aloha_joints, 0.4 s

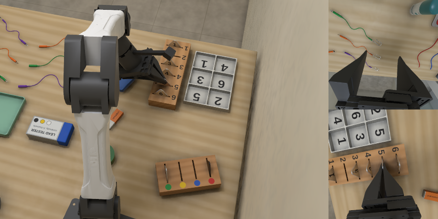R joints 16 34 86 66 119 -78, 458 -309 52, 4 -49 -87, -100 -10 1, 1. L joints 0 25 76 79 89 0, 397 296 113, -1 -2 -100, 0 100 -2, 75. Camera -87 -493 890, 47 16 -87, 32 -95 0
[0.000, 0.432, 1.331, 1.386, 1.546, -0.004, 1.00, 0.283, 0.600, 1.496, 1.155, 2.074, -1.361, 0.01]

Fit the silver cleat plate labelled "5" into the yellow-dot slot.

[0.000, 0.432, 1.331, 1.386, 1.546, -0.004, 1.00, 0.280, 0.556, 1.406, 1.284, 2.065, -1.350, 0.00]
